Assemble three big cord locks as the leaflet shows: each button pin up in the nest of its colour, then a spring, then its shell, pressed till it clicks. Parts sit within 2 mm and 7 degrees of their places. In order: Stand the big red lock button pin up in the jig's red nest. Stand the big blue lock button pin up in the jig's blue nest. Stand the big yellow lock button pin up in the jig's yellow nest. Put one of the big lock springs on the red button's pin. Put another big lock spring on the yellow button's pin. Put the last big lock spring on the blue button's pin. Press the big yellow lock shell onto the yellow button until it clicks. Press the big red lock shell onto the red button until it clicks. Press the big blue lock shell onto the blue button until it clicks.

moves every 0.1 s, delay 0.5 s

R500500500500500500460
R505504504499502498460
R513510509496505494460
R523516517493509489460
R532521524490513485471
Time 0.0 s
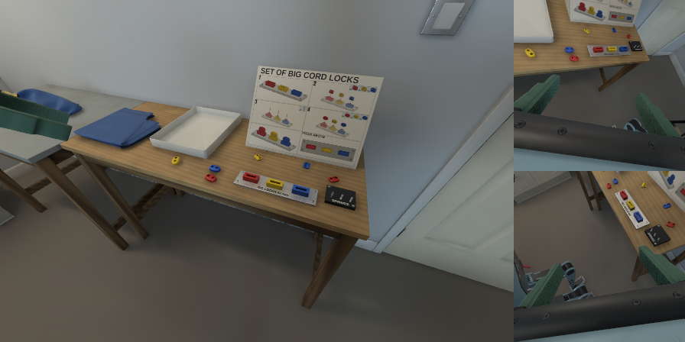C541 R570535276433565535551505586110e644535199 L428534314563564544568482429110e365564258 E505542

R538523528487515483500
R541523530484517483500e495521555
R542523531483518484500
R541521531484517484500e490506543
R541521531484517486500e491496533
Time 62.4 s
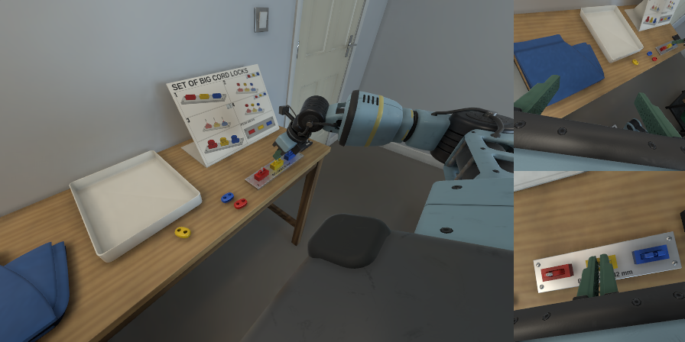C540 R515599386464587535569500572004e603548331 L388535227506564576598482508110e392564142 E454540

R500494500
R501489501
R505489506
R511493513
R518497521499500500500
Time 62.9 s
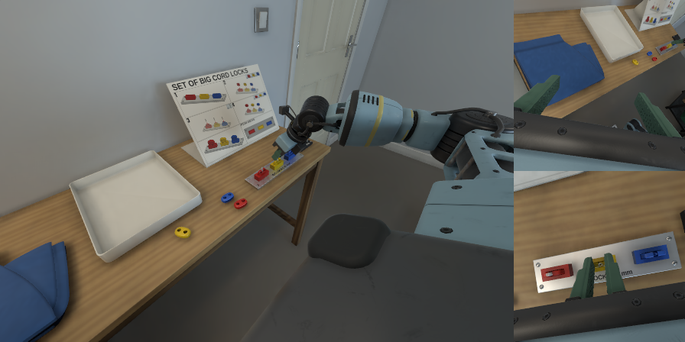C540 R515599386464587534569500572016e603548331 L388535227506564576598482508110e392564142 E454540

R524499527
R528499532
R531499535
R532500536
R531500536500501500500
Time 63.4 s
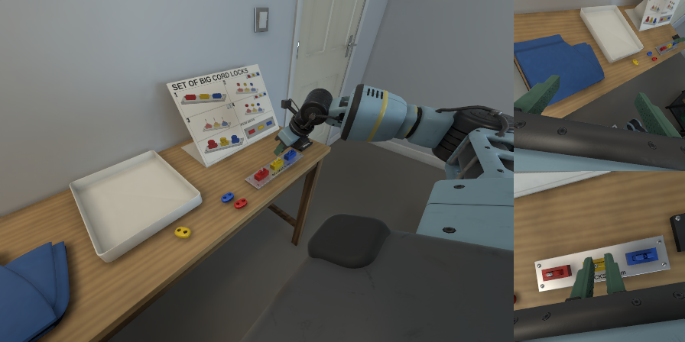C540 R518594390464587534569500573016e604547330 L388535227506564576598482508110e392564142 E454540

R531500536
R530501536
R528503533501500500500e486505509
R524506528
R517509520
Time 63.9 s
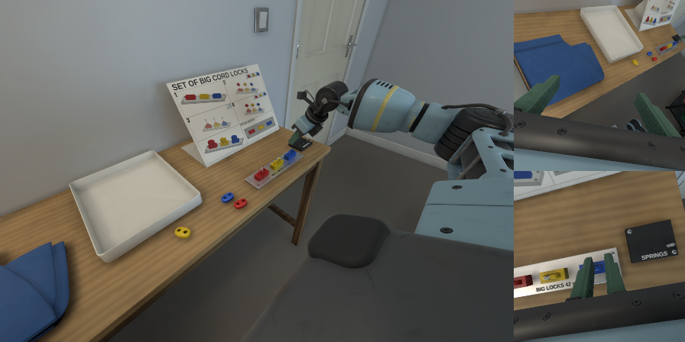C540 R534594408464587534569501572016e603548331 L388535227506564576598482508110e392564142 E454540

R510513512
R505509506
hold
hold
R499503500
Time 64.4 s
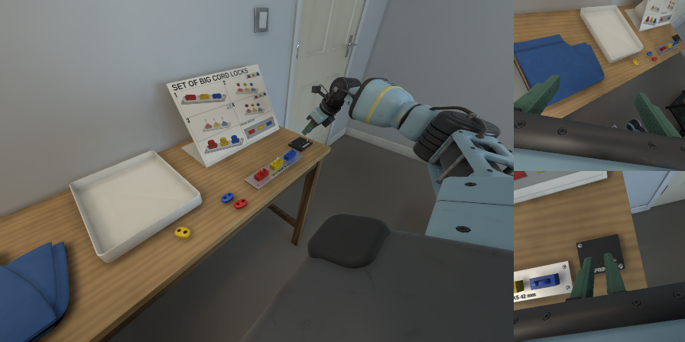C540 R549596426463587534569501572016e595552335 L388535227506564576598482508110e392565142 E454540

R498507500
R499510500
R500510500
R500507500
R499504500
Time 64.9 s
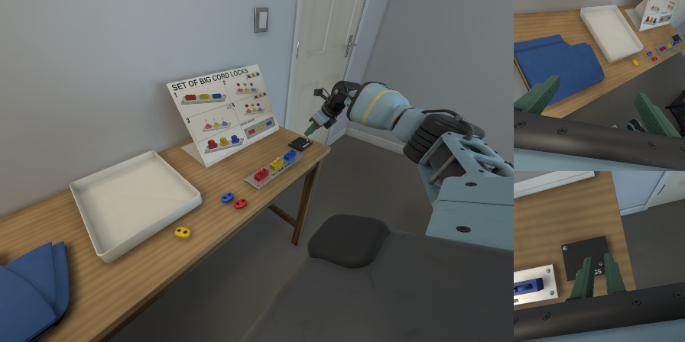C540 R550599428464587534569500572016e594553336 L388535227506564576598482508110e392565142 E454540

hold
R500501500
R500500500501500500484
hold
hold
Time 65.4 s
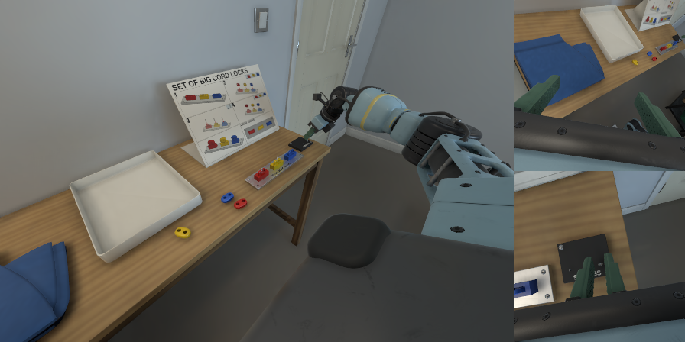C540 R550604428464587534569500572016e594554336 L388535227506564576598482508110e392565142 E454540

hold
hold
hold
R501496500
R501491500
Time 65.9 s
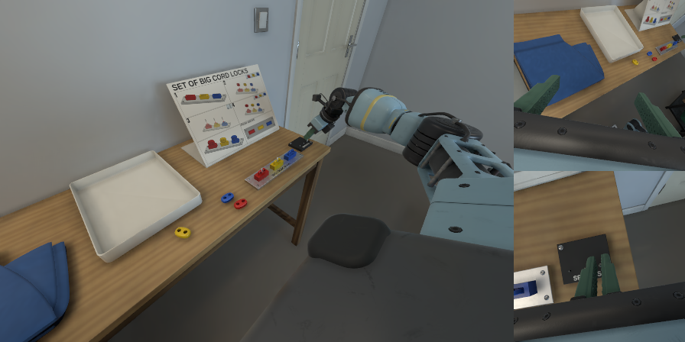C540 R550604428464586535569500572004e594554336 L388535227506564576598482508110e392565142 E454540

R500485500
R499480499
R496481495
R492484490
R484489481499500500500
R477495471
R472499465
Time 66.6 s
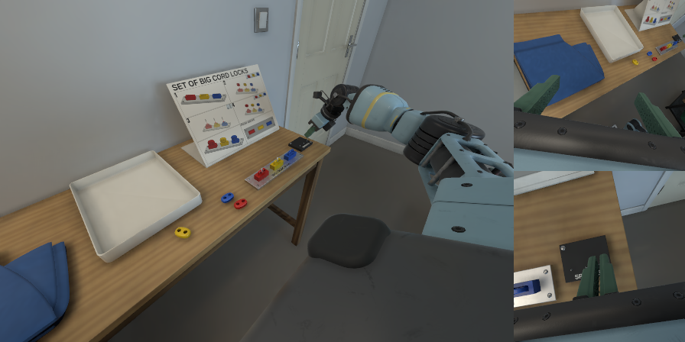C540 R550599428464586535569500572004e595552336 L388535227506564576598482508110e392565142 E454540

R471500463
R472500466
R476501470
R481501477
R487502484501500500500
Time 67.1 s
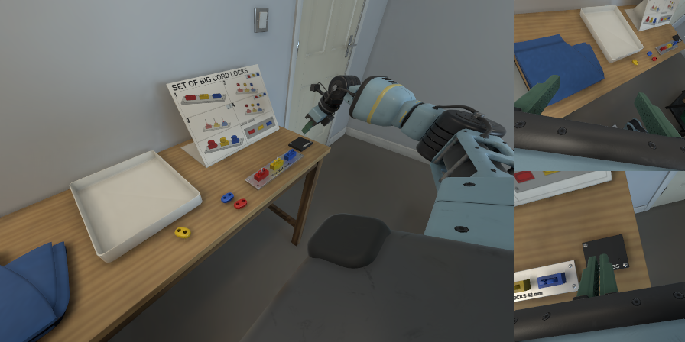C540 R542593418464587535569500572004e602548331 L388535227506564576598482508110e392565142 E454540

R493501492
hold
hold
R500500500
hold
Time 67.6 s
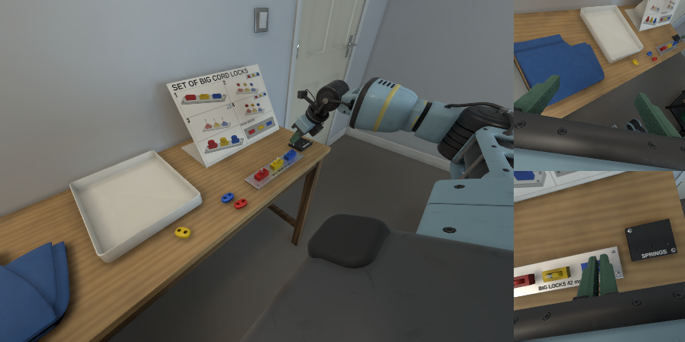C540 R529593402464587535569500572004e605546329 L388535227506564576598482508110e392565142 E454540

R500503500
R501505500499499500500
R501505500
R500504500500500500500
R500504500
R500503499
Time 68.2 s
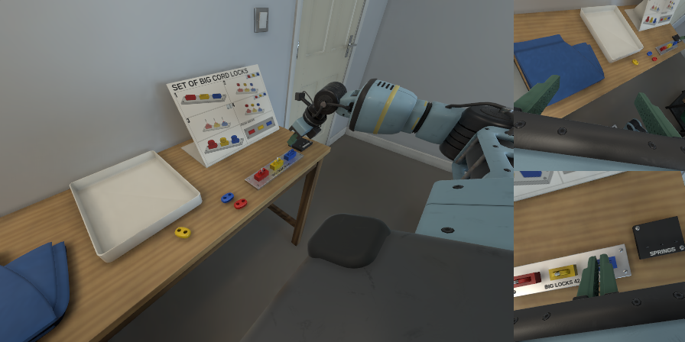C540 R528594400464586535569499572004e606546329 L388535227506564576598482508110e392565142 E454540

R500504500
R500505500
R500506500
R500506500
R500505500
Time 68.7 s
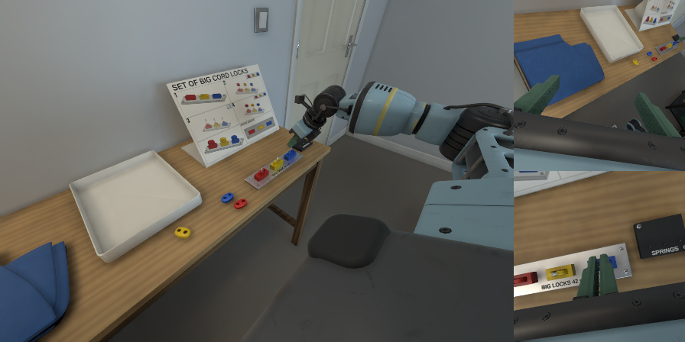C540 R529596400464587535569500572004e606546329 L388535227506564576598482508110e392565142 E454540

hold
hold
R500500500500500500512
hold
hold
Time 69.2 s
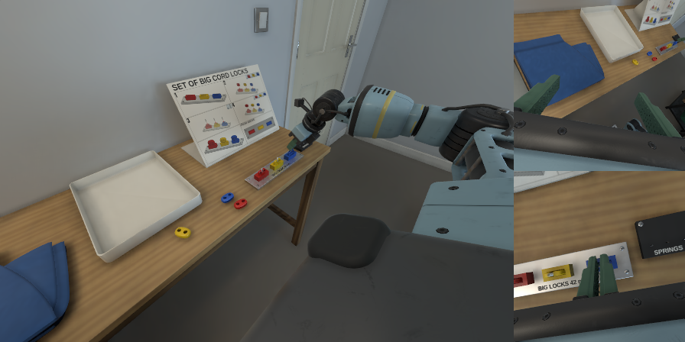C540 R528599400464587535569500572004e605546329 L388535227506564576598482508110e392565142 E454540

hold
hold
R500495500
R500489500
R495487495499496499500
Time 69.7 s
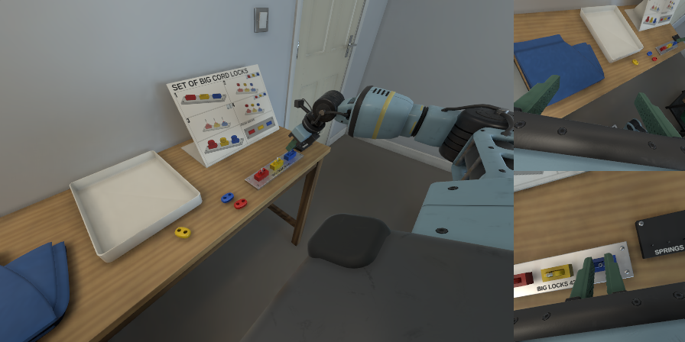C540 R529599400464587535569500572016e605546329 L388535227506564576598482508110e392565142 E454540

R488488487499492498537
R479491477498486498500
R472493469498480498500
R466495463499477498500
R463498460499476498500
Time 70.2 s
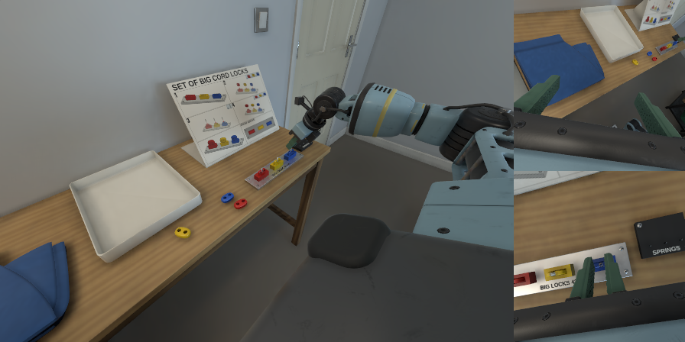C540 R528595399464587533567500574016e605546329 L388535227506564576598482508110e392565142 E454540

R463500459499475497500e485508510
R463500459499474497500e480508512
R463500459499474496500
R463501459500474495500
R463501460500474494500
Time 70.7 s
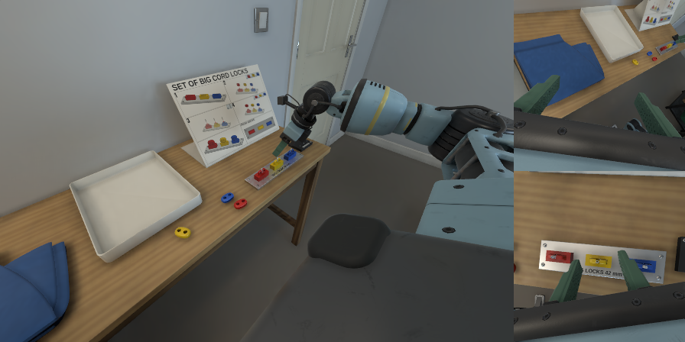C540 R512592382458589517536499593053e601549332 L388535227506564576598482508110e392565142 E454540

R464500461501474492500
R465500462502475491500
R465500462503475490500e448505512
R465500462504474489500
R465500463506474489500
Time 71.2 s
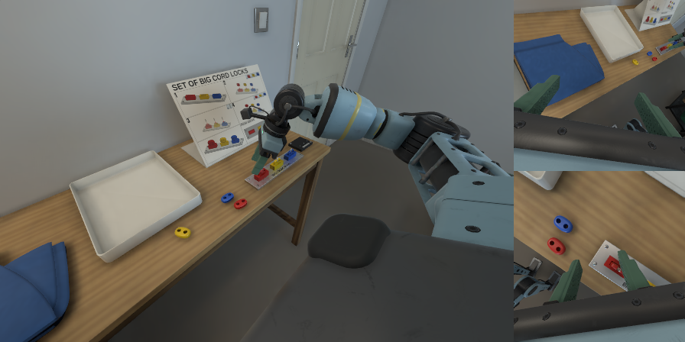C540 R492592359463593497487498599053e586556339 L388535227506564576598482508110e392565142 E454540

R466501463508475488500
R467500463510475488500e439486498
R467500464512474489500e443472495
R467501465513474490500e444464490
R469505466513476492500e448465485
